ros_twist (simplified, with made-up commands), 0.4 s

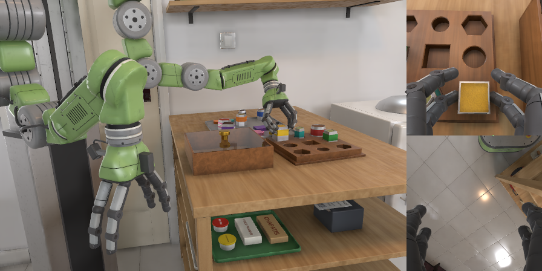R 451 -266 927, 0 0 -100, -1 100 0, 126, tips 18 -74 147, 18 74 147, -18 74 147, -18 -74 147. L 495 483 923, 39 -42 -82, -73 -68 0, 44, tips 18 30 147, 18 -30 147, -18 -28 146, -18 28 146. Base. Camera 830 -648 1226, -49 83 -27, 87 50 -4

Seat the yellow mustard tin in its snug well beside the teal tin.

right_twist: {linear: {x: 0.001, y: 0.001, z: 0.000}, angular: {x: 0.00, y: 0.00, z: 0.00}}
right_gripper: {position: 0.126}
right_thumb: {thumb_x: 0.000, thumb_y: 0.000, thumb_z: 0.000}
right_index: {index_x: 0.000, index_y: 0.000, index_z: 0.000}
right_middle: {middle_x: 0.000, middle_y: 0.000, middle_z: 0.000}
right_ring: {ring_x: 0.000, ring_y: 0.000, ring_z: 0.000}
left_twist: {linear: {x: 0.001, y: 0.001, z: -0.001}, angular: {x: 0.00, y: 0.00, z: 0.00}}
left_gripper: {position: 0.057}
left_thumb: {thumb_x: 0.000, thumb_y: 0.004, thumb_z: 0.000}
left_index: {index_x: 0.000, index_y: -0.002, index_z: 0.000}
left_middle: {middle_x: 0.000, middle_y: -0.017, middle_z: 0.003}
left_ring: {ring_x: 0.000, ring_y: 0.016, ring_z: 0.003}
cmd_vel: {linear: {x: 0.000, y: 0.000}, angular: {z: 0.000}}
